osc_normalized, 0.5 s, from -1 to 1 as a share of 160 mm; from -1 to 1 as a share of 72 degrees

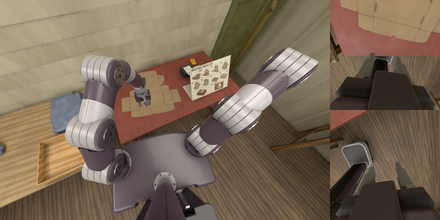R 202 -505 236, 0 0 -100, 0 -100 0, 56. L 419 21 236, 0 0 -100, 0 -100 0, 54. Base. Camera 1 -20 906, 45 -11 -89, -24 -97 0

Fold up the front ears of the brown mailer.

[0.521, 0.494, -0.282, -0.004, 0.001, -0.008, 1.00, 0.143, 0.368, -0.310, 0.000, 0.004, -0.012, 1.00, 0.000, 0.000, 0.000]
